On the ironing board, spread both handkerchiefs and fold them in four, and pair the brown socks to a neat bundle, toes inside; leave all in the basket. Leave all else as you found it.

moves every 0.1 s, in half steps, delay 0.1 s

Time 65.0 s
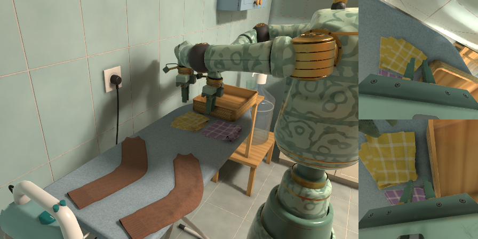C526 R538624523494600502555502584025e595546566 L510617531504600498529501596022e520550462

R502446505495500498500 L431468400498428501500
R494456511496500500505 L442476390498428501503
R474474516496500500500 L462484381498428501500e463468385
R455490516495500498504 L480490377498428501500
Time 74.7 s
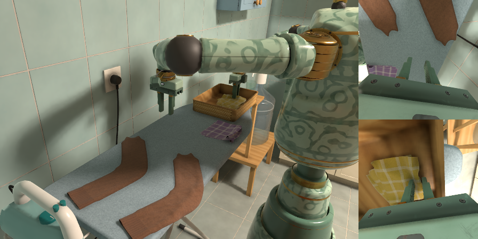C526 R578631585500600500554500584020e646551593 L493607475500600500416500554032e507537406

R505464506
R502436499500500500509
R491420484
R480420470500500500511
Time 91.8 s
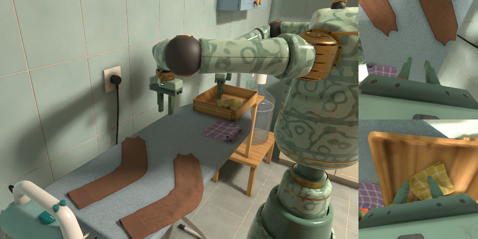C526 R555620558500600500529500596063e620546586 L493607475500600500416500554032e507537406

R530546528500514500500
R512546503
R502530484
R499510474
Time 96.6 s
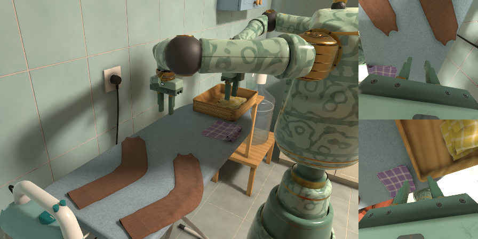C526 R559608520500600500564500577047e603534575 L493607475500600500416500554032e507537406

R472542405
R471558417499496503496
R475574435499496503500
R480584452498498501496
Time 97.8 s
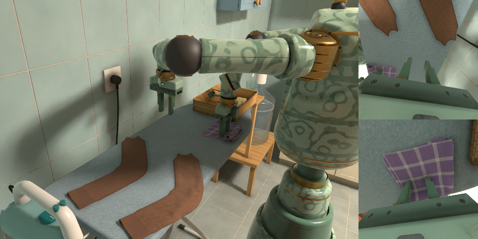C526 R552634491500600500556500583035e586553550 L493607475500600500416500554032e507537406

R507500486500484500500
R506494489500486500500
R505462498500492500500
R504430514498498501505
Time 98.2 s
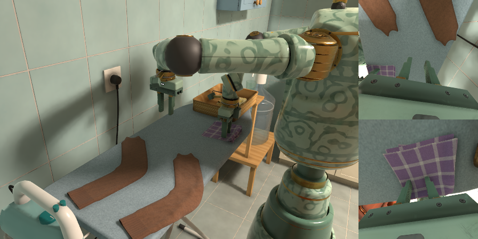C526 R553634489500600500547500588035e585554549 L493607475500600500416500554032e507537406

R510424546495506502500e524450557
R515436572493512503512e546464582
R516454574491514504500
R513470558493512503500
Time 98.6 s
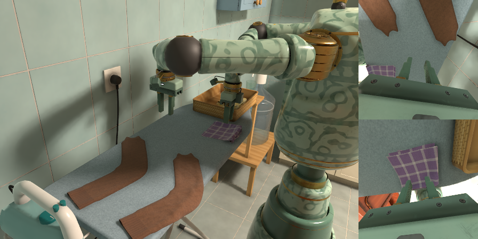C526 R555620497498600497549504587035e590544560 L493607475500600500416500554032e507537406

R509484535495508502500
R506492517
hold
R501498502
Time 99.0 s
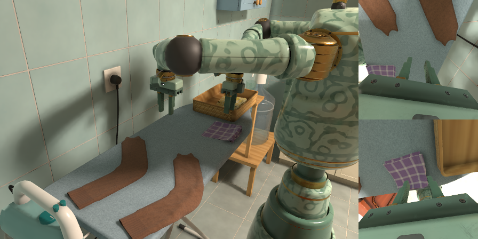C526 R557616506495600492554509584047e597542569 L493607475500600500416500554032e507537406

hold
hold
R499546498502498499500
R501590497504496498500
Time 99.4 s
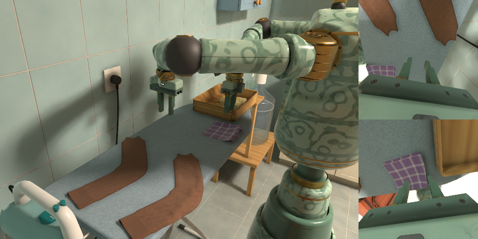C526 R556616506495600493554509584047e597542569 L493607475500600500416500554032e507537406

R503596497504494498500
R501574497
R502544499
R502520499501504502485
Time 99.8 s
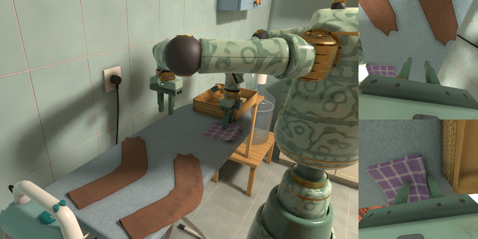C526 R556635505497600495552506585047e596554566 L493607475500600500416500554032e507537406

R498508495500506500500
R493508485498506501490
R490506483498504501490
R489506481498504501490
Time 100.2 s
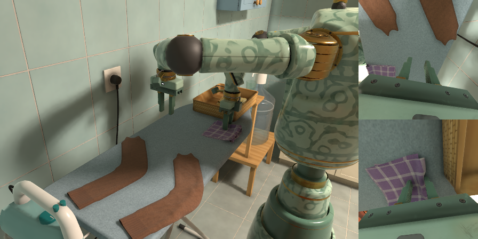C526 R556635504497600495554506584022e596555564 L493607475500600500416500554032e507537406

R491506484498506501490
R494506487500506500490
R496504491500504500494
R498500495500500500494
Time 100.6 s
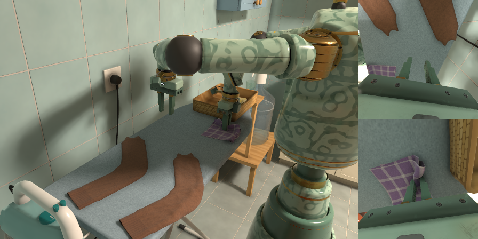C526 R554635502497600495557506582006e594555562 L493607475500600500416500554032e507537406

R498486496
R499472498
R500476500
hold
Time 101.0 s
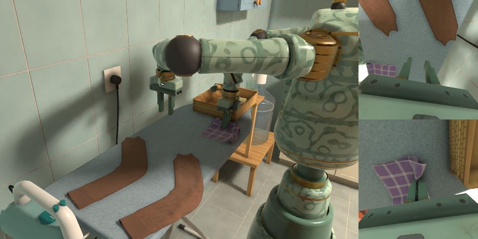C526 R554631501496600495557506582004e593553562 L493607475500600500416500554032e507537406

R502498499
hold
R500492500
R498456495
R493418490
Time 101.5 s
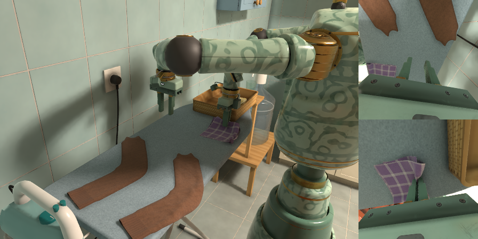C526 R554629501497600495557506582004e593552562 L493607475500600500416500554032e507537406

R492396488
R492390488
R492390501501500497500
R491394519e514432511
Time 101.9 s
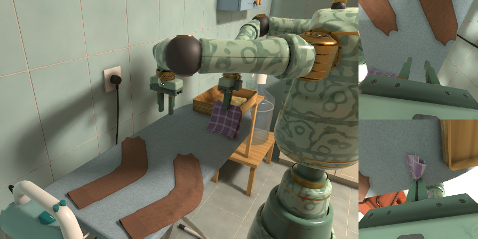C526 R552608499496600496557506582004e592538562 L493607475500600500416500554032e507537406

R492410550e528452527
R493430578502498499500
R493448597
R495460605
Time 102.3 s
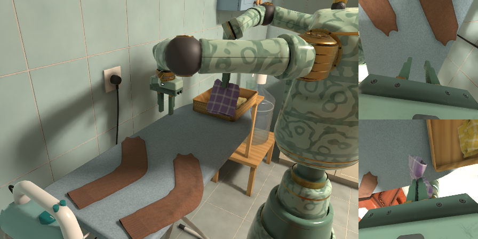C526 R550590512497600496556505583004e597526568 L493607475500600500416500554032e507537406

R500470607501500497500
R507478609
R524492606502500499500
R537510602
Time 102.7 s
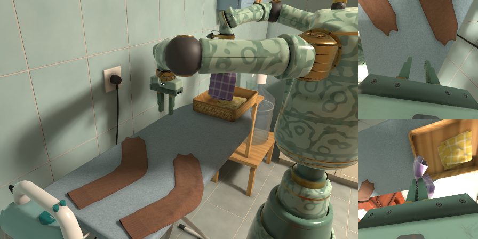C526 R550584535498600496556504583004e609524578 L493607475500600500416500554032e507537406

R546538587504500498500
R546560573
R539580557
R533590549502498499500e540564519
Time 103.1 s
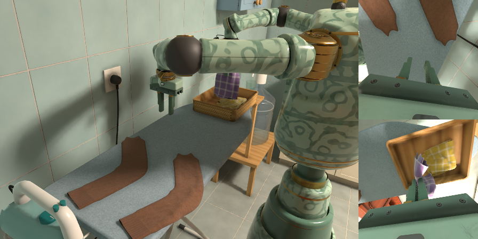C526 R559593553498600498556503583004e623530587 L493607475500600500416500554032e507537406

R539588553
R546578563502500499500
R549572570502500499500
R547568571
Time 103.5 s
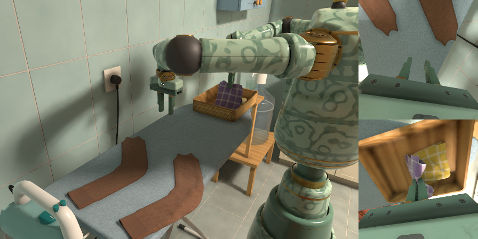C526 R567612565499600498555502583004e633542591 L493607475500600500416500554032e507537406

R545564565502498499500
R541556556
R530540541502500499500
R519526529502500499510
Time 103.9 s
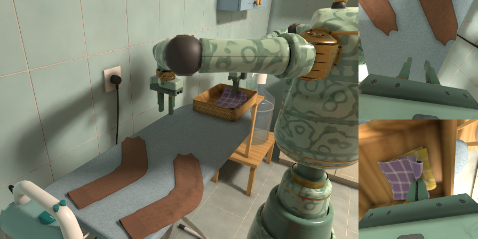C526 R576625578500600499554501584004e644549593 L493607475500600500416500554032e507537406

R514512520
R511502515502500499508
R510496513
R509496511500500500503
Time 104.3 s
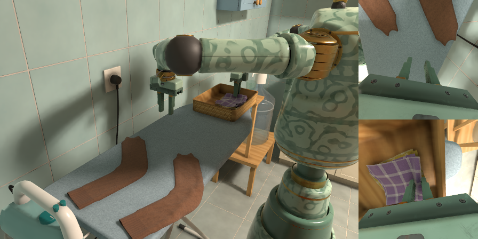C526 R579627583500600500554500584017e648550593 L493607475500600500416500554032e507537406

R508496512
R507490510500498500500 L504500498
R504458505500492500500 L515500489499502498500
R499422494500482500500 L530502480
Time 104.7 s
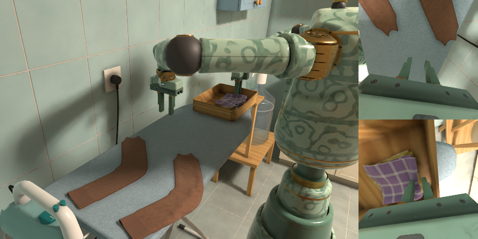C526 R580625585500600500553500585020e650550594 L493607475500600500416500554032e507537406

R492408468499460498500 L537502475499502498500
R484416439499442498503 L539502474
R472444414497432499500 L537502475499502498500
R466474397497430497503 L537502475499502498500
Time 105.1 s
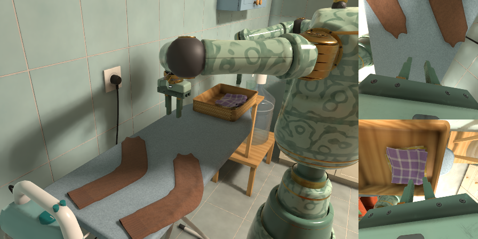C526 R578608577500600500524500597023e649543594 L501608470501600499417501556032e508537401

R467494388497430497500 L538502476497502497500
R467500388497432499504 L536502477497502497500
R467502388497432499500 L536500477499502498500
R466502386496432500500 L535500475499502498500
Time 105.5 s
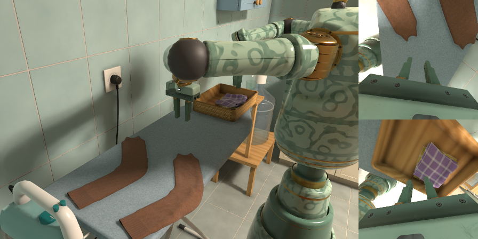C526 R571606553502600499473502596030e635543592 L509608465502600498418503557032e509537397

R466502386496432500500 L530502480498502496500
R468502391496434500500 L526502484
R476502417496444500500 L519500489499502498500
R483500442496458500503 L514500492
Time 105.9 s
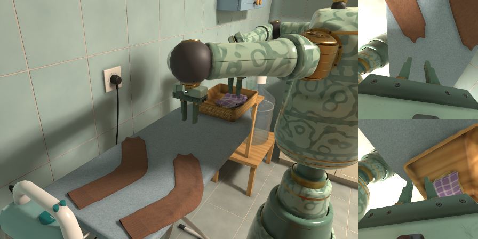C526 R564607530504600498430504571030e616546584 L515609461504600497419504558032e510537393

R490500469498476501500
R496500486498488501500 L505500498
R500500496
hold
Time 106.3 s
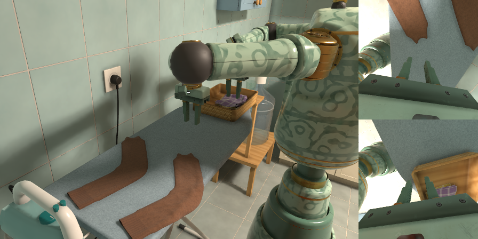C526 R563607524505600497419506559033e610547579 L516609460504600497419505558032e511537392

L500498500
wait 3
B500502501
B501507502
B501515505
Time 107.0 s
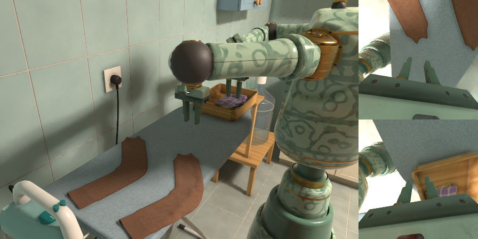C526 R563607523504600496419506559033e609548579 L516609460504600497419505558032e510537392

B501524508
R498498495 B502532510
B503539512
B503545514
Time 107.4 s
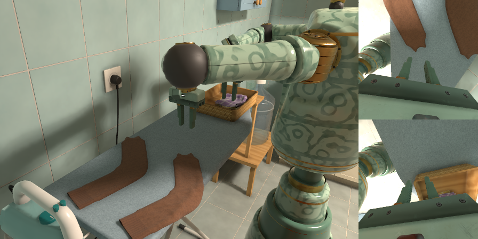C526 R555607515504600496418506557033e601548571 L510608451504600497418505557032e506537382

B502549516
B502552517
B503555518
B504557518
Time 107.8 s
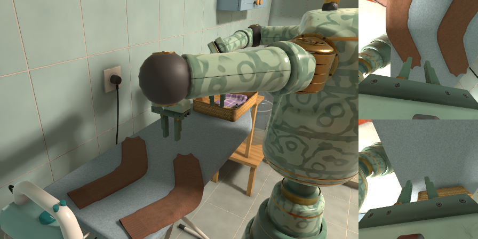C526 R540607495505600497416506553033e583548554 L498609429504600497415505553032e497537360

B503556518
B503554517
B503552517
B503548515
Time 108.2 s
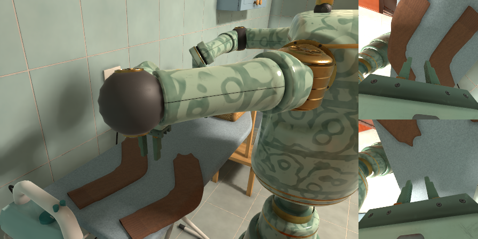C526 R523607471505600497413506549033e563547533 L485609403504600498413505548032e488537335

B502542514
B502536512
B502529509
B501521506
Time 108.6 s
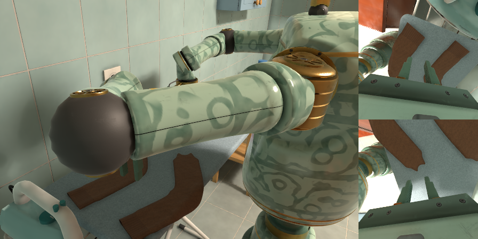C526 R511607452505600497411506545033e549547515 L476609382504600498411505544032e481537314

B501513504
hold
hold
hold
